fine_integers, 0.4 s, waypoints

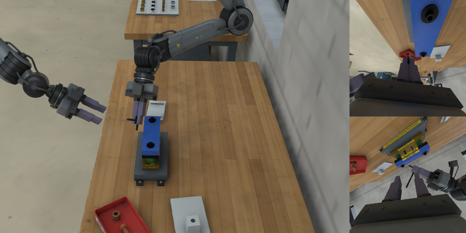R 312 -113 214, 16 85 -50, -90 33 27, 36. L 315 6 179, 60 -23 -77, 44 89 8, 5. Base. Camera 1295 -42 963, -78 14 -62, 15 99 2
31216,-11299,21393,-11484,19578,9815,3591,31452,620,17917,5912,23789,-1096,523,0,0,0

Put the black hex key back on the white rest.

30321,-5020,22856,-8128,18738,13096,3591,28453,-460,17532,834,21440,-3593,0,1,2,-4
